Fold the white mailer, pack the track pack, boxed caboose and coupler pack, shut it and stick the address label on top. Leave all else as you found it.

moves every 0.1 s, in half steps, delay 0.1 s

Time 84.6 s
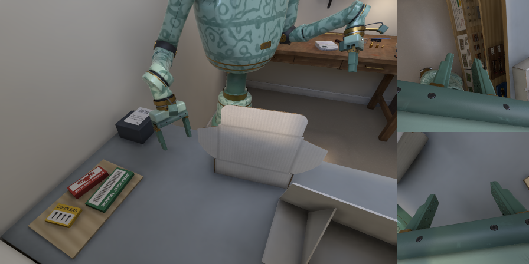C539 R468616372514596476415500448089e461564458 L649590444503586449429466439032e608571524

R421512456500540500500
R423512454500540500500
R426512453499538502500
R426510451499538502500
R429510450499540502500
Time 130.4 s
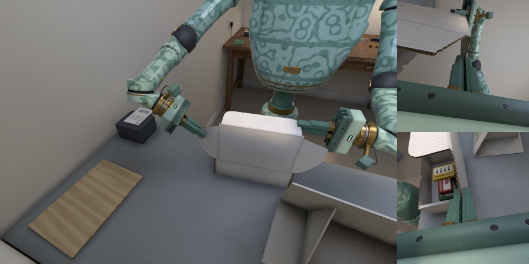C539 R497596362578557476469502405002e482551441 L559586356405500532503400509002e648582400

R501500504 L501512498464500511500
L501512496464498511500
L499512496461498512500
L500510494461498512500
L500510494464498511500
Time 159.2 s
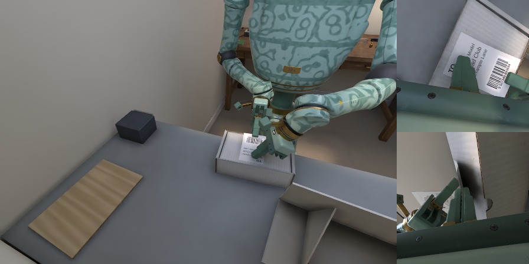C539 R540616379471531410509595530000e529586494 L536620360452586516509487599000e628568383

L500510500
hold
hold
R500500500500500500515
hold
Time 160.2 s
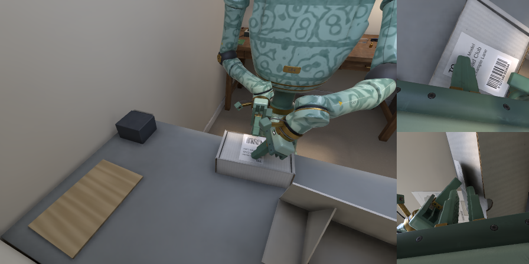C539 R540616379471531410509595530015e529586494 L536620360452586515509487599000e628568383

R503498521
R502498530
R504498532
R483490533 L501502502
R447480535 L502486507
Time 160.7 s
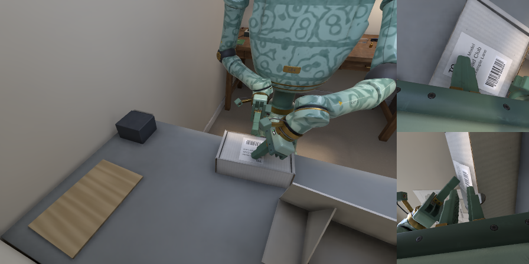C539 R540615387471531410509595530015e527585501 L536620361452586515509488599000e628568383

R421472533500500500540 L507478527
R415468531498500499540 L515486552
R414466529498500499540 L519506553
R415466525500502500526 L511524528
R412466520 L502528507
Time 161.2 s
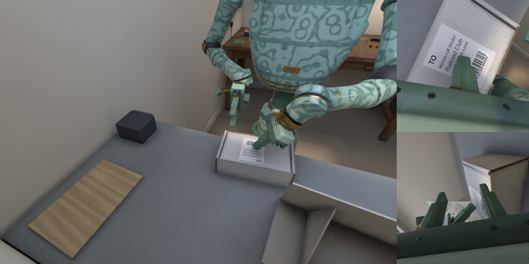C539 R518606395471531409509595529080e507575510 L539619370452587515509488599000e634572386

R410464517
R410462517499500502500 L501502502
R411464515e433438519 L502484507
R432472513 L509476527
R469484506 L517486552e524518519
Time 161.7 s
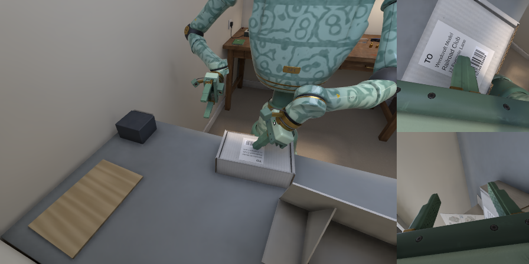C539 R495597399471531409509595530080e488560515 L540617372452587515509488599000e635572386

L519508553
L509526527
L502528507
R500502500 L500516500
hold
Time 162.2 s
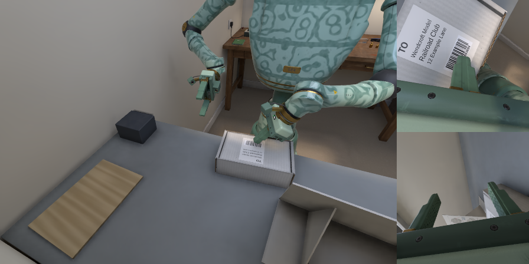C539 R494596399470531409509595529080e488560515 L542620379452586515509488599000e638576390

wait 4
R498500499
hold
hold
hold
L518472494501496496540
L539434488501492496540
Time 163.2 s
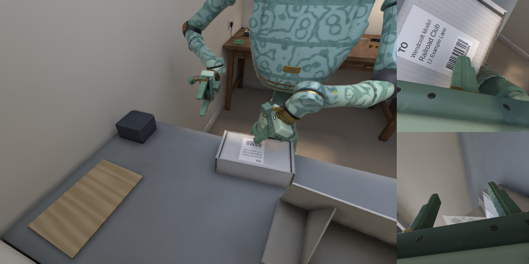C539 R494597399470531410509595529080e488560515 L544619379453587515508487599009e640575389

L552416483499486498540
L565420480499482496540
L576426479500480494531
L583432477500478494500e566476476
L585434475500476494500e566472476
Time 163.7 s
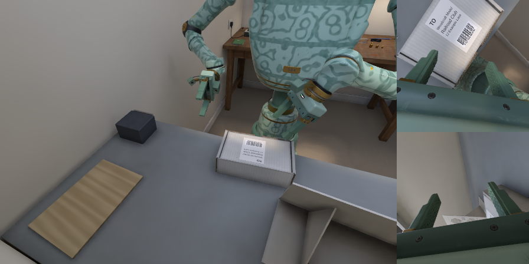C539 R494596399470531409509595529080e488560515 L562598373454588506490489599080e655570382

L580436478500478494500e563468475
L549460486499486496500e538476483
L518486494
hold
hold
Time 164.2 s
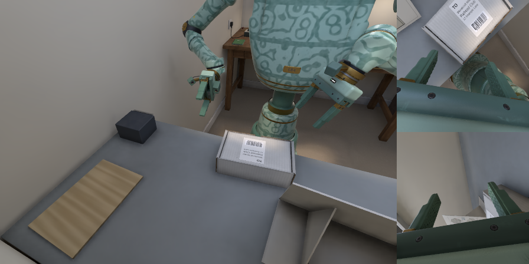C539 R494597399470531410509595529080e488560515 L572590370456590500479490597080e664565379

hold
hold
hold
hold
hold
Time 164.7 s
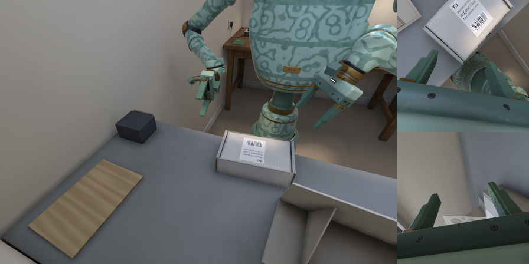C539 R494596399470531410509595529080e488560515 L572590370456590500479489597080e664565379

R500500500
hold
hold
hold
hold
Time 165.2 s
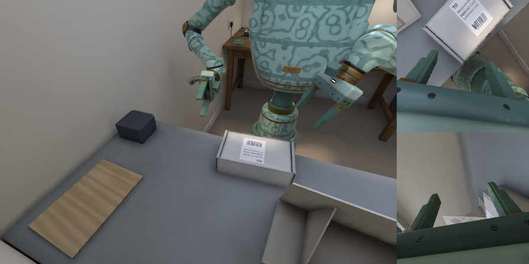C539 R494597399470531410509595529080e488560515 L573589370456590500479489597080e664565379

done
